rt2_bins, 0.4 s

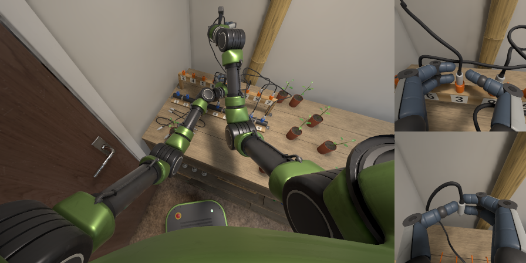R 855 -238 1254, 87 -44 -21, -42 -90 14, 5, tips 0 -11 128, 12 11 130, -12 12 130. L 762 -265 1030, 90 -40 -19, -42 -90 -10, 17, tips 0 17 128, 12 -16 130, -12 -17 130. Base. Camera 103 -10 1608, 50 -7 -86, -13 -99 0

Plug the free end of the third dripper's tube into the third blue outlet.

0 128 128 128 128 128 128 255 128 128 128 128 128 128 128 128 128 128 128 128 128 128 128 198 128 129 128 128 128 128 128 128 128 128 128 128
